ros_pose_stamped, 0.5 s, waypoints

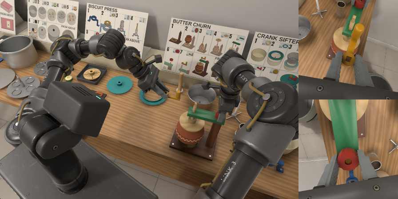R 599 -159 249, 0 -1 -100, 92 38 0, 36. L 522 62 309, 27 -65 -71, -92 -39 1, 23. Camera 5 -251 931, 54 41 -74, 60 -80 -1
right_pose: {position: {x: 0.5995, y: -0.1593, z: 0.2485}, orientation: {x: 0.556, y: 0.831, z: -0.002, w: 0.003}}
right_gripper: {position: 0.0365}
left_pose: {position: {x: 0.5222, y: 0.0617, z: 0.3093}, orientation: {x: 0.772, y: -0.510, z: 0.314, w: 0.215}}
left_gripper: {position: 0.0234}

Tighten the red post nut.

right_pose: {position: {x: 0.5997, y: -0.1593, z: 0.2483}, orientation: {x: 0.882, y: 0.471, z: -0.003, w: 0.001}}
right_gripper: {position: 0.0265}
left_pose: {position: {x: 0.5223, y: 0.0617, z: 0.3092}, orientation: {x: 0.772, y: -0.509, z: 0.314, w: 0.215}}
left_gripper: {position: 0.0000}
